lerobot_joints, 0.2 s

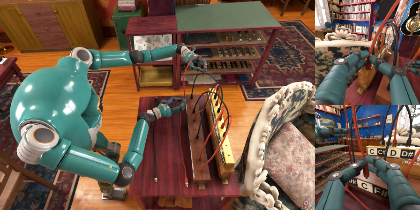R joints 65 21 -69 94 139 55 2, 576 131 134, 89 46 3, 46 -89 -1, 1, tips 0 -13 145, 12 2 146, -12 8 146. L joints 65 46 -5 36 126 -77 4, 696 301 214, 48 -88 -2, -88 -48 2, 2, tips 0 13 145, 12 -4 146, -12 -9 146. Torso joints 449. Base. Camera 500 -535 888, -6 65 -76, 100 2 -6
{"right_j1.pos": 65.4, "right_j2.pos": 20.5, "right_j3.pos": -69.3, "right_j4.pos": 94.0, "right_j5.pos": 139.3, "right_j6.pos": 54.8, "right_j7.pos": 1.9, "right_grip.pos": 1, "right_thumb_x.pos": 0.0, "right_thumb_y.pos": -12.7, "right_thumb_z.pos": 144.7, "right_index_x.pos": 11.5, "right_index_y.pos": 2.4, "right_index_z.pos": 146.2, "right_middle_x.pos": -11.5, "right_middle_y.pos": 8.2, "right_middle_z.pos": 146.3, "left_j1.pos": 65.4, "left_j2.pos": 45.6, "left_j3.pos": -5.0, "left_j4.pos": 35.6, "left_j5.pos": 126.1, "left_j6.pos": -76.8, "left_j7.pos": 3.9, "left_grip.pos": 2, "left_thumb_x.pos": 0.0, "left_thumb_y.pos": 12.5, "left_thumb_z.pos": 145.2, "left_index_x.pos": 11.5, "left_index_y.pos": -4.5, "left_index_z.pos": 146.5, "left_middle_x.pos": -11.5, "left_middle_y.pos": -9.2, "left_middle_z.pos": 145.9, "t1.pos": 448.8, "forward.pos": 0.0, "left.pos": 0.0, "turn_left.pos": 0.0}

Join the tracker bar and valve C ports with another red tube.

{"right_j1.pos": 65.9, "right_j2.pos": 14.7, "right_j3.pos": -68.3, "right_j4.pos": 85.7, "right_j5.pos": 136.0, "right_j6.pos": 56.1, "right_j7.pos": 5.2, "right_grip.pos": 0, "right_thumb_x.pos": 0.0, "right_thumb_y.pos": -1.7, "right_thumb_z.pos": 140.2, "right_index_x.pos": 11.5, "right_index_y.pos": -6.1, "right_index_z.pos": 142.2, "right_middle_x.pos": -11.5, "right_middle_y.pos": -1.2, "right_middle_z.pos": 142.3, "left_j1.pos": 65.0, "left_j2.pos": 41.3, "left_j3.pos": -5.3, "left_j4.pos": 39.1, "left_j5.pos": 125.1, "left_j6.pos": -69.5, "left_j7.pos": 5.2, "left_grip.pos": 0, "left_thumb_x.pos": 0.0, "left_thumb_y.pos": -10.4, "left_thumb_z.pos": 133.6, "left_index_x.pos": 11.5, "left_index_y.pos": 12.1, "left_index_z.pos": 138.1, "left_middle_x.pos": -11.5, "left_middle_y.pos": 5.6, "left_middle_z.pos": 139.2, "t1.pos": 449.9, "forward.pos": 0.1, "left.pos": 0.0, "turn_left.pos": 0.0}
